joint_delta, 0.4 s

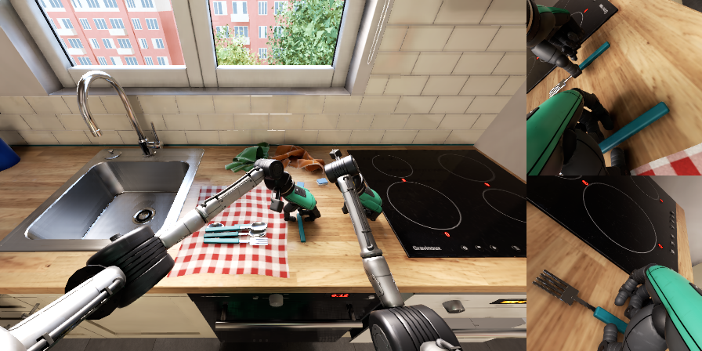R joints 25 3 -7 88 -34 -111 83, 495 -295 161, 2 0 -100, 0 -100 0, 13, tips 17 27 107, 17 67 108, 7 43 74, -10 40 66, -21 39 60. L joints 51 3 -55 64 66 -69 -48, 478 -113 147, 0 2 -100, 0 100 2, 13, tips 17 -27 106, 17 -67 108, 7 -43 74, -10 -40 66, -22 -39 60. Torso joints 355. Base. Head 0 39. Camera 100 0 661, 76 0 -65, 0 -100 0

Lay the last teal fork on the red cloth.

R494498503489502515509501t500500500i500500500m500500500r500500500l500500500 L500500500499500500499500t500500500i500501500m500500499r500500500l500500500 B500500500 E501500
